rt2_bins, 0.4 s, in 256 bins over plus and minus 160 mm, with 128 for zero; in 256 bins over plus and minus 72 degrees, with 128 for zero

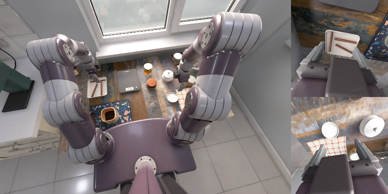R 363 -291 909, 1 -1 -100, 100 -1 1, 94. L 537 235 893, 5 0 -100, -100 -1 -5, 94. Base. Camera 6 -6 1504, 44 -8 -89, -18 -98 0

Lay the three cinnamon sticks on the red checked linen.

0 128 127 128 128 128 128 0 128 127 128 128 128 128 0 135 155 131
